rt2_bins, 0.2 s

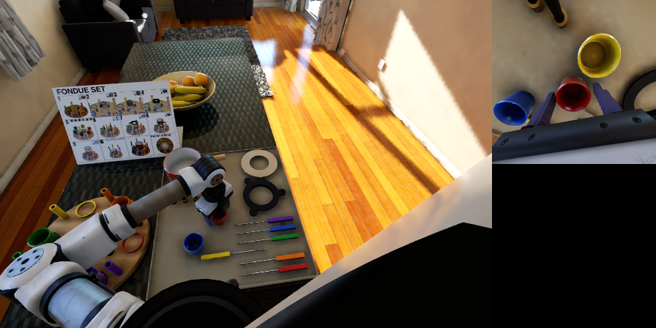R 592 -137 771, 0 -1 -100, 39 -92 1, 70. Base. Camera 238 -39 1434, 57 -33 -76, -50 -87 0

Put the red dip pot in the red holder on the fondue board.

0 128 128 127 128 128 128 92 128 128 128
